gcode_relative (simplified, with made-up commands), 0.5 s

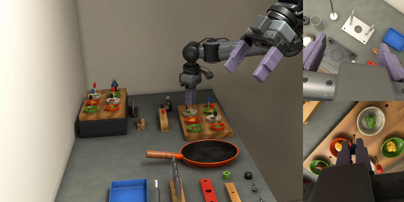R 413 -422 96, 8 -7 -99, -65 -76 0, 12. L 462 383 420, 67 22 -71, 31 -95 0, 94. Base. Camera 792 1320 673, -12 -95 -30, -99 15 -7

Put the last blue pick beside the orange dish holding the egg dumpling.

T1 G91 G1 X-1.8 Y1.0 Z-10.4 A0.0 B0.0 C0.0 S9.1
